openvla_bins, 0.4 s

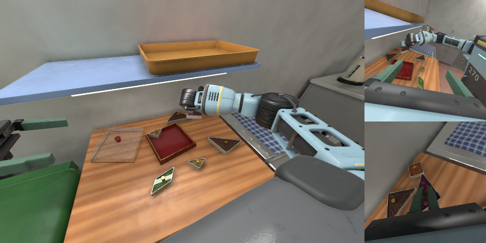R 89 -66 720, 31 15 94, 89 30 -34, 13. L -277 36 262, 87 -11 47, 45 54 -71, 110. Base. Camera 541, 0 -76 -65

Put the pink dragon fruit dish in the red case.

114 131 124 128 83 90 0 128 128 128 128 128 128 255 128 128 128
